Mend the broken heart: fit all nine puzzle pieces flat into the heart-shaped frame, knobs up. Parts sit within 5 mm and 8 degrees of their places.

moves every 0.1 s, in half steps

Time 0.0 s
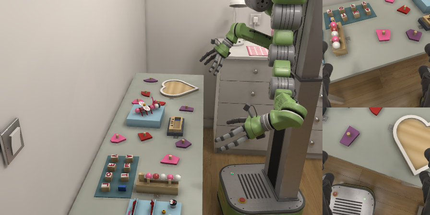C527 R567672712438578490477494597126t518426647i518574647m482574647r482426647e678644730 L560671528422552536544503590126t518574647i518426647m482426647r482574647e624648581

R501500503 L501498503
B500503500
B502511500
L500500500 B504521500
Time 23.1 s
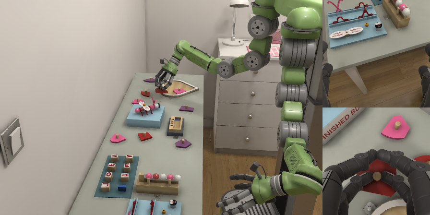C527 R499700711447577465445500583000t518495646i518508646m482513647r482488647e591664685 L554689466422552536544503590126t518574647i518426647m482426647r482574647e618666518

R510500525500540500500
R509500524500540500500
R509498524500538500500
R509500524500538500500
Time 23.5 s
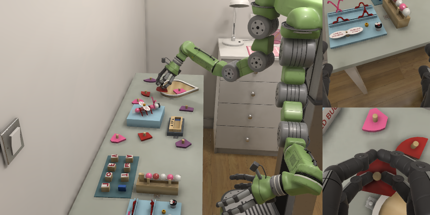C527 R500700717439577481471500596000t518495646i518508646m482513647r482488647e596667680 L554689466422552536544503590126t518574647i518426647m482426647r482574647e617666518

R509500524500538500500
R509500524500540500500
R510498525502540501500i500497499
R510498527502538501500
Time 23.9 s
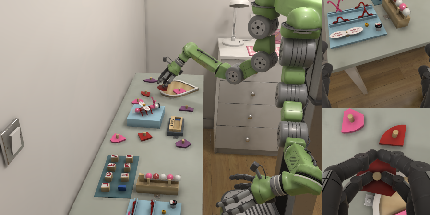C527 R502700722436577499499500600000t518495646i518508646m482513647r482488647e601669676 L554689466422552536544503590126t518574647i518426647m482426647r482574647e617666518

R508498526500538500500
R509500524500540500500
R509500524499540502500
R510500525500538500500
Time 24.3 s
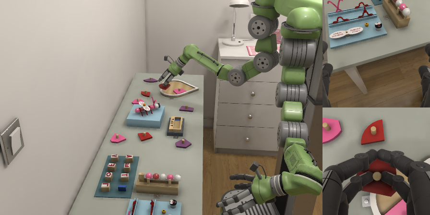C527 R503700728438577517527500596000t518495646i518508646m482513647r482488647e603670673 L554689466422552536544503590126t518574647i518426647m482426647r482574647e617666518

R510498525500538500500
R509500524502540501500
R509502524502540501500
R510502522500538500500
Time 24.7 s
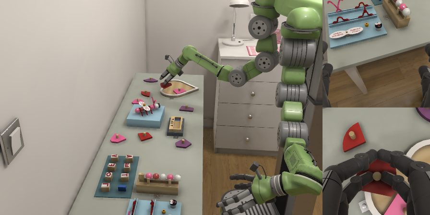C527 R505700733445577534553500585000t518495646i518508646m482513647r482488647e602670672 L554689466422552536544503590126t518574647i518426647m482426647r482574647e617666518

R509500519500538500500
R509500519500540500500
R507502519500540500500
R507502519500540500500
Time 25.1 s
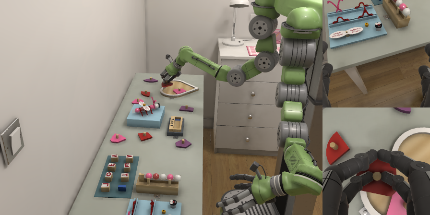C527 R507701738457577548574500567000t518495646i518508646m482513647r482488647e600669672 L554689466422552536544503590126t518574647i518426647m482426647r482574647e617666518

R508504517500538500500
R508502517500538500500
R508506515500534500500
R508512521500526500500
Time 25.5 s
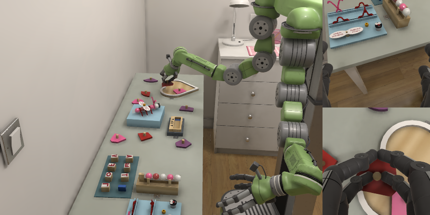C527 R509702741471577557590500545000t518495646i518508646m482513647r482488647e595668672 L554689466422552536544503590126t518574647i518426647m482426647r482574647e617666518

R510522525500516500500
R510532522
R507538512
R502524505
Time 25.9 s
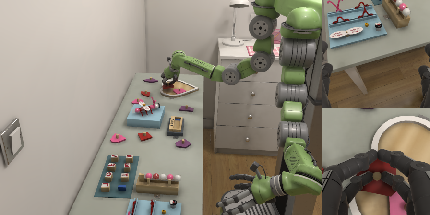C527 R510708745475577559592500538000t518495646i518508646m482513647r482488647e594668674 L554689466422552536544503590126t518574647i518426647m482426647r482574647e618666518

R502508501
R502500501
hold
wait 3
R503500504
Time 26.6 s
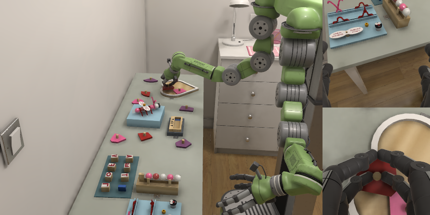C527 R510709746475577559592500538000t518495646i518508646m482513647r482488647e594669673 L554689466422552536544503590126t518574647i518426647m482426647r482574647e617666518

hold
R502500501
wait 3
R500502500
R500506500
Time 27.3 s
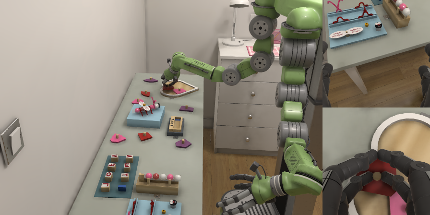C527 R510710745475577559592500538000t518495646i518508646m482513647r482488647e594669673 L554689466422552536544503590126t518574647i518426647m482426647r482574647e617666518

R500510500500498500500
R502510501i500496499
R502510501
R502508501
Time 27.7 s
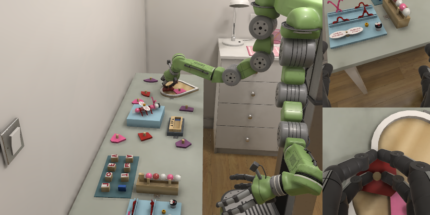C527 R510712745475577559592500539000t518495646i518508647m482513647r482488647e594669673 L554689466422552536544503590126t518574647i518426647m482426647r482574647e617666518

R502508501i500496498
R502508501
hold
R502502501
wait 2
Rt500501499i500498499m500494498r500505498
Rt500494500i500504500m500499499r500500499
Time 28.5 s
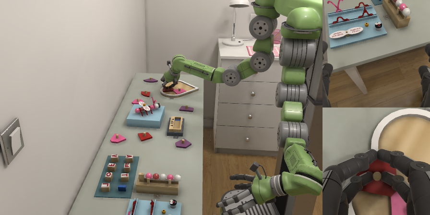C527 R510713745475577559592500539000t518495646i518508646m482513647r482488647e594669673 L554689466422552536544503590126t518574647i518426647m482426647r482574647e617666518

Rt500487500i500510500m500504499r500494499
Rt500486501i500511501m500506500r500492500
Rm500506500r500492500
Rt500497500i500504500m500506501r500493501
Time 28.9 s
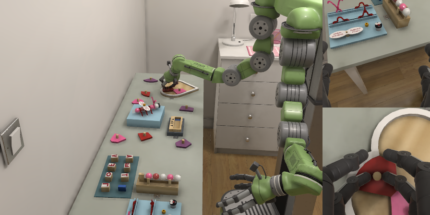C527 R510713745475577559592500539021t518481647i518518647m482517646r482483646e594669673 L554689466422552536544503590126t518574647i518426647m482426647r482574647e617666518

Rm500505501r500495501
Rm500504501r500496501
R501490503
R501472503
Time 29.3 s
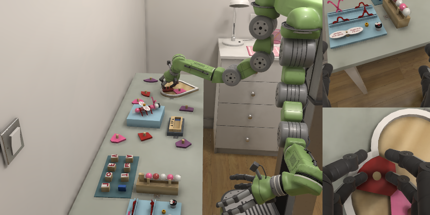C527 R510712745475577559592500539022t518481646i518520646m482522647r482478647e594669673 L554689466422552536544503590126t518574647i518426647m482426647r482574647e617666518

R501444503m500499500r500501500
R503418499r500502500
R503400499500494500500t500493500i500506500m500504500r500496500
R503392499500482500500
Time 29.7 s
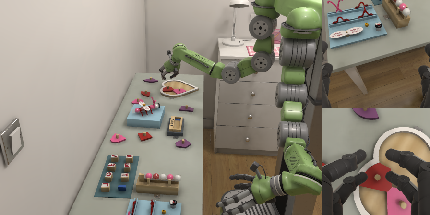C527 R510694745473577558591500542028t518477647i518522646m482523647r482477647e593666674 L554689466422552536544503590126t518574647i518426647m482426647r482574647e617666518

R504392500500474500500
R503396499500472500500
R503408499498476499500i500501500
R503430499498482499500
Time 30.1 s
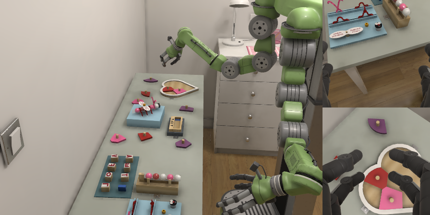C527 R510674744462577552581500558035t518474646i518525646m482526647r482474647e593661676 L554689466422552536544503590126t518574647i518426647m482426647r482574647e617666518

R504458502500488500500
R502482501
hold
hold
hold
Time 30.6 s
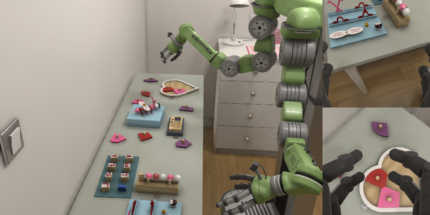C527 R510670744461577551579500561035t518474646i518526646m482526647r482474647e593659677 L554689466422552536544503590126t518574647i518426647m482426647r482574647e617666518

B500499497
B501495489
B502490476
B503484463
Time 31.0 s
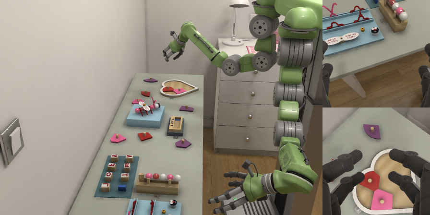C527 R516670752463576553582500557035t518474646i518526646m482526647r482474647e594659680 L547689472424551540548502588126t518574647i518426647m482426647r482574647e614666521

B504479452
B505474442
B505471433
B505469427
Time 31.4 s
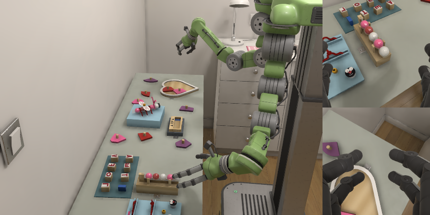C527 R540670784473577558591500542035t518474646i518526646m482526647r482474647e604659698 L521689503432552552562502578126t518574647i518426647m482426647r482574647e598666537

B506467423
R504498500 B506466421
B505466421
B505467423
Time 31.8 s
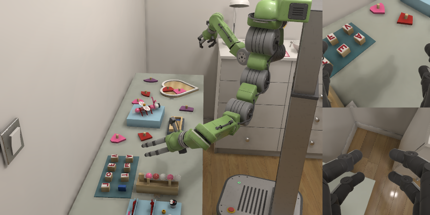C527 R580670817487577563598500520035t518474646i518526646m482526647r482474647e623659718 L497689548446552566579502562126t518574647i518426647m482426647r482574647e580666563

B505469428
B505472435
B504476444
B504480454
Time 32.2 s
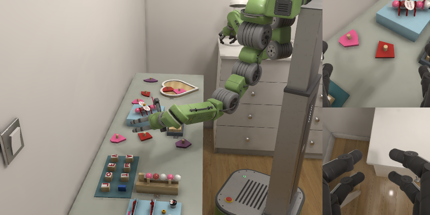C527 R617670837498577564600500502035t518474646i518526646m482526647r482474647e642659732 L486689587459552575588503547126t518574647i518426647m482426647r482574647e569666588

B503485465
B502491478
hold
hold
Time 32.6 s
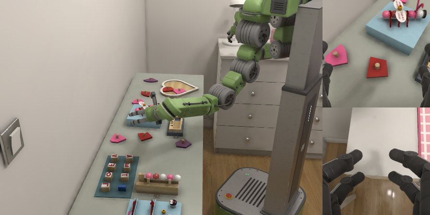C527 R629671841502577564600500497035t518474646i518526646m482526647r482474647e649659737 L485688599463552577591503542126t518574647i518426647m482426647r482574647e567666598

hold
L508502497498494499500t500494500i500506500m500506500r500494500 B500500499
L517502501495486497500t500489500i500511500m500511500r500489500
L530504503492476494500t500489500i500512500m500512500r500488500
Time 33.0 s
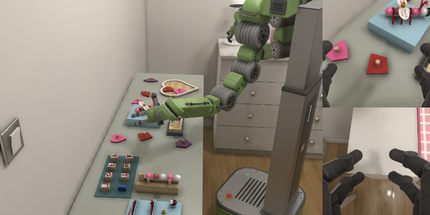C527 R628670841502577564600500497035t518474646i518526646m482526647r482474647e649659736 L486690598459554573588502548115t518566647i518435647m482435647r482565647e569667600

L539504501490470493500t500491500i500511500m500511500r500489500
L543508498490466493500t500494500i500511500m500511500r500489500
L542510495491466491500t500495500i500511500m500511500r500489500
L539510496492466489500t500495500i500511500m500511500r500489500
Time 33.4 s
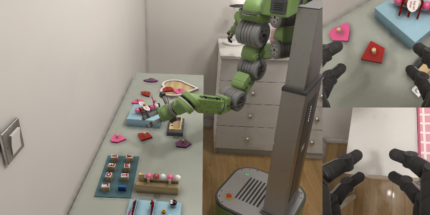C527 R629670841502577564600500497035t518474646i518526646m482526647r482474647e649659737 L494692597446562557574502568093t518557647i518448647m482448647r482552647e582673609

L539510496492466489500t500493500i500511500m500511500r500489500
L539510496492466489500t500492500i500511500m500511500r500489500
L539508496492466489500t500491500i500512500m500512500r500488500
L539508496494464489500t500491500i500512500m500512500r500488500
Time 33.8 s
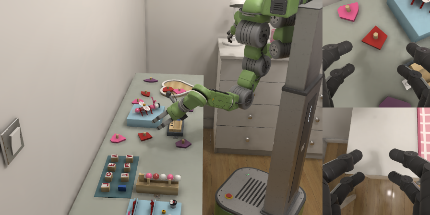C527 R629670841502577564600500497035t518474646i518526646m482526647r482474647e649659737 L502694596439569538554501584070t518547647i518461647m482461647r482539647e593676619

L537510495495464487500t500491500i500512500m500512500r500488500
L536510495495466487500t500492500i500511500m500511500r500489500
L533510496495466487500t500490500i500506500m500506500r500494500
L530510497495466487500t500488500i500504500m500504500r500496500
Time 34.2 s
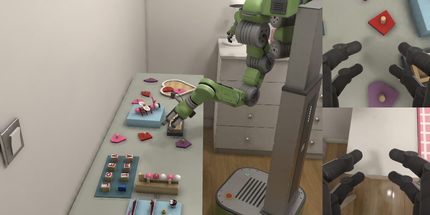C527 R629670841502577564600500497035t518474646i518526646m482526647r482474647e649659737 L509696595439576520531500595047t518535647i518472647m482472647r482528647e602676627

L531510495497466488500t500495499r500498499
L538512494498472490500t500492498i500515496m500515496r500485496
L546516491499480493500t500497500i500501500m500501500r500499500
L548518492500490496500t500494499i500506498m500506498r500494499
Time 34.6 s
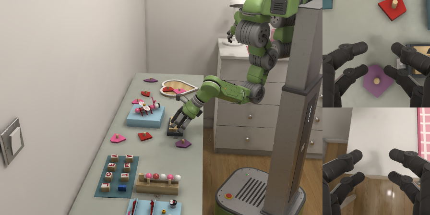C527 R629670841502577564600500497035t518474646i518526646m482526647r482474647e649659737 L517699593441580508514500599032t518527646i518479646m482479646r482521646e609675633

L544520492501496498500t500499501i500493502m500493502r500507502
L527512495i500495501m500495501r500505501
L510506498
hold
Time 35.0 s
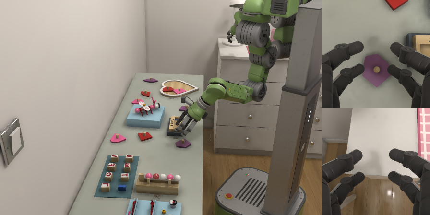C527 R629670841502577564600500497035t518474646i518526646m482526647r482474647e649659737 L522701593441581508513500599036t518526647i518475647m482475647r482525647e613675637

L501500498
hold
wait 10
L502500496
hold
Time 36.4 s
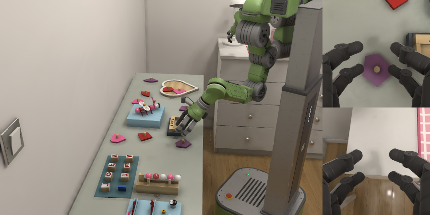C527 R629670841502577564600500497035t518474646i518526646m482526647r482474647e649659737 L522701592441581508513500599036t518526647i518474647m482474647r482526647e613675637

hold
hold
L503516499t500498500i500501500m500501500r500499500
L504534502t500496499i500506499m500506499r500494499
L504546502t500498500i500502500m500502500r500498500
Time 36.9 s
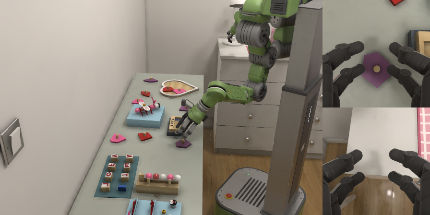C527 R629670841502577564600500497035t518474646i518526646m482526647r482474647e649659737 L522706593442581508513500599031t518524646i518477646m482477646r482523646e613675637

L502548501498500499500t500498500i500502500m500502500r500498500
L502544501t500495499i500506498m500506498r500494498
L503536499t500499500i500501500m500501500r500499500
L501522498t500496499i500506499m500506499r500494499
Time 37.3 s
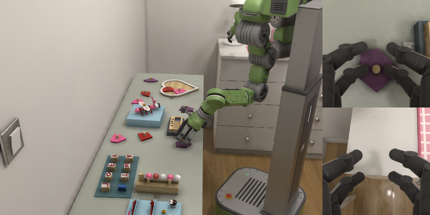C527 R629670841502577564600500497035t518474646i518526646m482526647r482474647e649659737 L523715593442581507513500599025t518521646i518480646m482480646r482520646e615676639

Lt500501501i500498501m500498501r500502501
hold
Lt500499501i500501501m500501501r500500501
Lt500495500i500504501m500504501r500496501
Lt500494500
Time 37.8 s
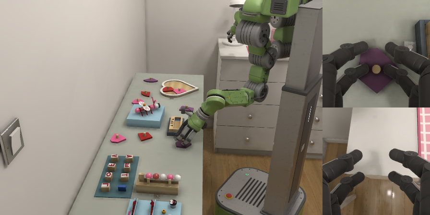C527 R629670841502577564600500497035t518474646i518526646m482526647r482474647e649659737 L522715593442581507513501599020t518518647i518482647m482482647r482518647e615677639

Lt500494500i500505500m500505500r500495500
Lt500495500i500506500m500506500r500494500
Lt500495500i500506500m500506500r500494500
Lt500495500i500506500m500506500r500494500
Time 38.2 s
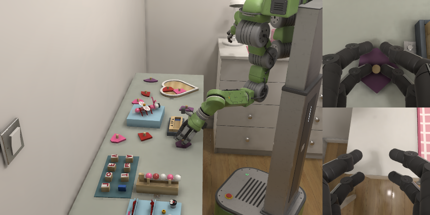C527 R629670841502577564600500497035t518474646i518526646m482526647r482474647e649659737 L522715593442581507513500599007t518511647i518488647m482487647r482514647e615677639

Lt500495500i500506500m500501500r500499500
Lt500495500i500506500m500501499r500499499
Lt500499499i500503499m500505498r500495498
Lt500497498i500506496m500511496r500490496
Lt500493496i500511494m500515494r500485494
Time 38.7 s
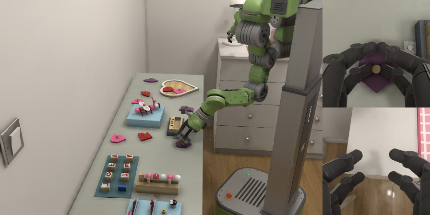C527 R629670841502577564600500497035t518474646i518526646m482526647r482474647e649659737 L522715593442581507513500599000t518506646i518495646m482489647r482513647e615677639

Li500510495m500515494
Lt500499499i500502499m500508497r500492497
Lr500493498
L501496498
L501480498i500502499
L500458500i500503499e494500495
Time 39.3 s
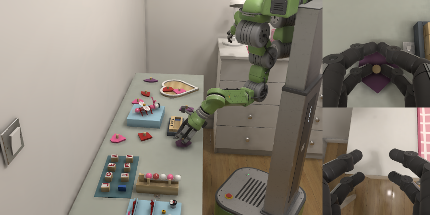C527 R629670841502577564600500497035t518474646i518526646m482526647r482474647e649659737 L522712593442581507513501599000t518507646i518494646m482489647r482513647e615676639

L491434514502504501500r500492497e489500486
L478418529502508501500
L463426551500518500500
L452446570500528500500
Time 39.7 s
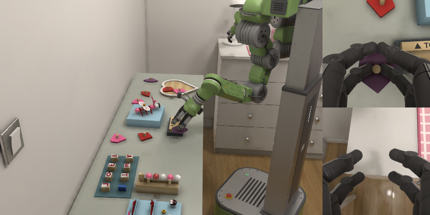C527 R629670841502577564600500497035t518474646i518526646m482526647r482474647e649659737 L517698601443581512522501598000t518507646i518494646m482489647r482513647e613675634

L445458580500534500500
L444462582502534501500
L443462584502532501500
L445464585502532501500
